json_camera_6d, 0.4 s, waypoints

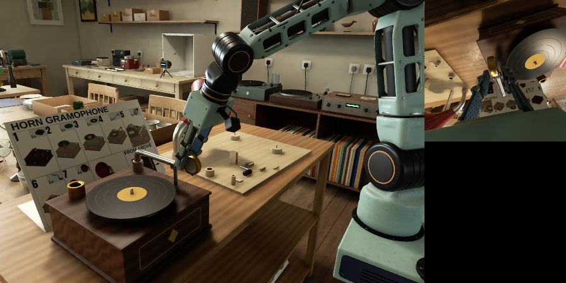R -62 41 752, -36 76 54, -59 26 -77, 32. Base. Camera 1291, 2 -94 -33
{"arm": {"position": [-0.062, 0.041, 0.752], "rotation": [0.723, 0.594, -0.352, -0.587, 0.260, -0.767], "gripper": 0.032}, "base": [0.000, 0.000, 0.000]}

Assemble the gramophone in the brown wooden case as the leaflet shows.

{"arm": {"position": [-0.040, -0.005, 0.727], "rotation": [0.728, 0.584, -0.360, -0.590, 0.265, -0.763], "gripper": 0.032}, "base": [0.000, 0.000, 0.000]}
